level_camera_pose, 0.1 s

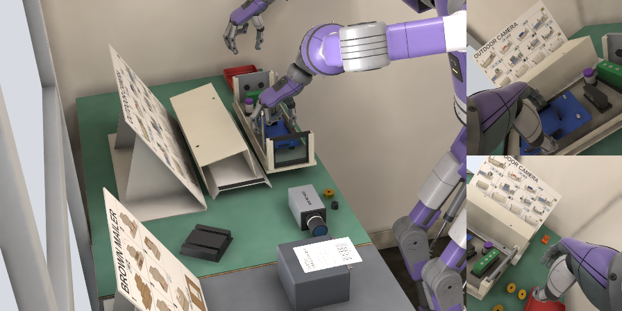R -16 833 1892, -1 100 0, -97 -1 -22, 49, tips 15 15 125, 24 79 126, 7 79 125, -10 40 66. L 47 925 1607, 0 100 0, 97 0 23, 70, tips 15 -4 125, 24 -89 126, 6 -88 125, -10 -40 66. Base. Camera 959, -3 53 85, 100 6 0
R496708723499600500403499478049t500500500i500500500m500500500r500500500 L512731652500600500597500523070t500500500i500500500m500500500r500500500 B500500500

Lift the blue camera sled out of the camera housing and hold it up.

R498703715499600500403499478049 L512731652500600500597500523064t500497500i500504500m500505500
